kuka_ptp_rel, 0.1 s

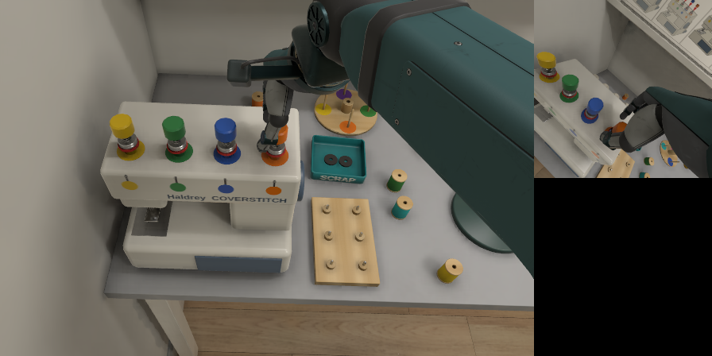R joints 24 8 93 49 17, 555 -198 289, -1 20 -98, 78 -61 -13, 25, tips 29 19 124, 15 74 126, 7 43 74. Torso joints 470. Base. Camera 317 70 687, 38 -43 -82, -71 -71 4

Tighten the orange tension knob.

PTP_REL {A1 -0.05, A2 -0.62, A3 0.72, A4 -1.20, A5 -6.85}
GRIP(24.2)
SET_thumb({thumb_x -2.8, thumb_y -0.6, thumb_z 0.0})
SET_base({forward 0.1, left 0.0, turn_left -0.06})
